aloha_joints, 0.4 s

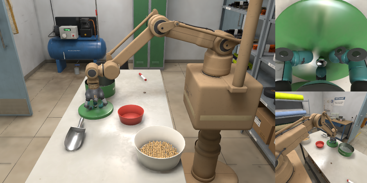R joints -9 74 131 0 90 24, 725 112 27, 0 0 -100, 97 -25 0, 35, tips 0 -28 109, 24 14 109, -24 14 109. Torso joints 251. Camera 474 1197 663, 1 -89 -45, -100 -1 0
[-0.160, 1.296, 2.290, 0.000, 1.570, 0.416, 0.26, 0.000, -0.028, 0.109, 0.024, 0.014, 0.109, -0.024, 0.014, 0.109, 0.251]

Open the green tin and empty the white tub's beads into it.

[-0.164, 1.237, 2.265, -0.009, 1.570, 0.446, 0.35, 0.000, -0.036, 0.110, 0.030, 0.017, 0.110, -0.030, 0.017, 0.110, 0.251]
